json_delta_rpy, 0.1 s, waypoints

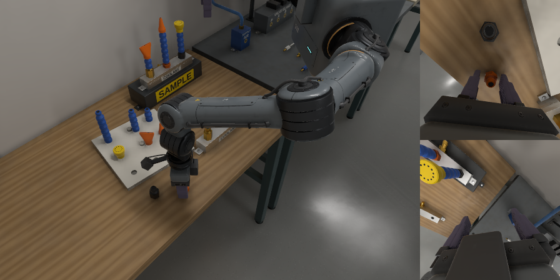R 381 -270 257, 0 0 -100, 0 -100 0, 94. L 516 366 25, 0 0 -100, -12 -99 0, 44. Base. Camera 489 891 804, -7 -67 -74, -99 11 -1

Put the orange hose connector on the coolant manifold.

{"right": {"position": {"x": -0.2, "y": -0.7, "z": -0.4}}, "left": {"position": {"x": -0.5, "y": 0.0, "z": -3.4}, "rotation": {"roll": 0.0, "pitch": 0.3, "yaw": -0.6}}, "base": {"forward": -0.2, "left": 0.1, "turn_left": 0.0}}
